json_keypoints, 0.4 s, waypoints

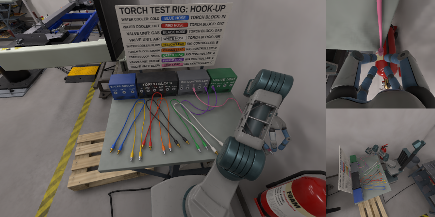R 272 -428 46, -71 -9 -70, -40 -77 50, 33, tips 0 -26 157, 26 0 157, 0 26 157, -26 0 158. Base. Head -6 49. Camera 18 155 687, 66 -7 -75, -10 -100 0
{"arm": {"points": [356.5, -417.1, 130.3, 282.3, -407.9, 32.7, 261.1, -448.5, 59.4], "thumb": [0.0, -26.1, 157.3], "index": [26.2, 0.0, 157.3], "middle": [0.0, 25.9, 157.2], "ring": [-26.2, 0.0, 157.6]}, "base": [0.0, 0.0, 0.000], "head": [-0.100, 0.849]}

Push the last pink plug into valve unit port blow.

{"arm": {"points": [361.3, -416.4, 109.9, 286.3, -407.6, 13.0, 265.5, -447.9, 39.7], "index": [25.4, 0.0, 157.3], "middle": [0.0, 26.0, 157.2]}, "base": [0.1, 0.0, 0.000], "head": [-0.101, 0.849]}
